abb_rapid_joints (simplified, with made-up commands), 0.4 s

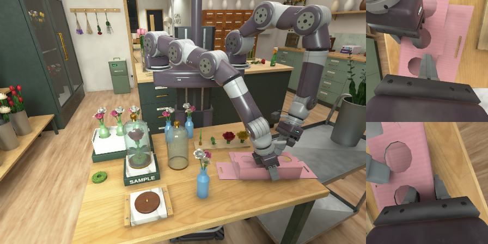R joints -42 98 -10 52 40 28 101, 447 251 19, 2 42 -91, 100 -5 -1, 37. L joints 34 50 35 91 76 27 -25, 383 289 72, 20 -39 -90, -97 4 -24, 0. Torso joints 887. Base. Camera 982 -114 535, -89 3 -46, 5 100 -2
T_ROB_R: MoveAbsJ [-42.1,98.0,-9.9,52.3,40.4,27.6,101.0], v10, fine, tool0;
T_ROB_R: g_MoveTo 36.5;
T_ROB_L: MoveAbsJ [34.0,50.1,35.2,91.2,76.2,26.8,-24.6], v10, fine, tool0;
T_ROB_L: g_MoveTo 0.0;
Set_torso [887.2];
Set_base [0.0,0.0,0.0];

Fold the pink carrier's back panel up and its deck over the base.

T_ROB_R: MoveAbsJ [-42.4,98.9,-10.1,51.3,39.2,27.5,102.3], v10, fine, tool0;
T_ROB_R: g_MoveTo 30.3;
T_ROB_L: MoveAbsJ [35.4,48.1,36.1,93.0,75.9,26.9,-25.7], v30, fine, tool0;
T_ROB_L: g_MoveTo 0.1;
Set_base [0.0,0.1,0.0];
